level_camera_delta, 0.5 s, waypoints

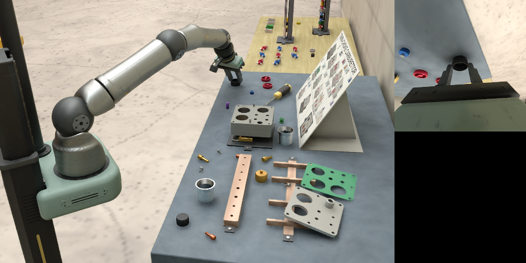R 131 717 1820, 28 88 38, -80 0 60, 38. Base. Camera 746, -2 47 88, 100 4 0

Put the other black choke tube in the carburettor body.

R500479492500500500492 B500500500
